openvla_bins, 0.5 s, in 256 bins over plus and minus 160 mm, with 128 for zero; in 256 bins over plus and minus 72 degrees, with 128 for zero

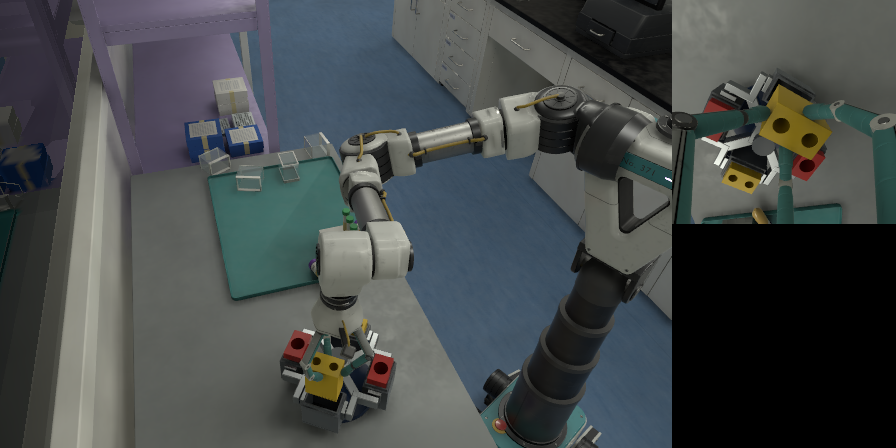R -7 264 950, -6 74 67, -95 -25 20, 40, tips 0 -22 199, 23 16 199, -24 16 199. Base. Camera 1054, 1 -75 -66

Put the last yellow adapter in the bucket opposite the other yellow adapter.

126 168 163 128 129 127 36 128 128 128 128 128 128 128 128 128 128 128 128
